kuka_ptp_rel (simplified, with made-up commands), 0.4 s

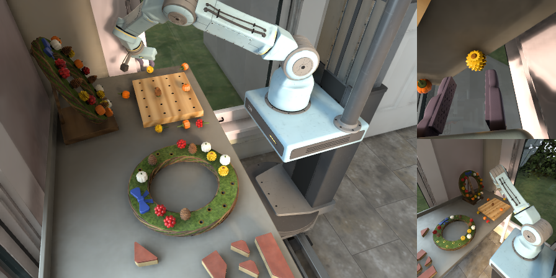R joints 15 61 -39 79 -4 55 66, 513 -424 61, -25 -35 -90, 82 -57 -1, 38. Torso joints 511. Base. Camera 644 758 724, -25 -68 -69, -94 34 0

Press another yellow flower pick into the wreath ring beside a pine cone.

PTP_REL {A1 0.22, A2 0.97, A3 -0.34, A4 -0.76, A5 -0.16, A6 0.16, A7 0.43}
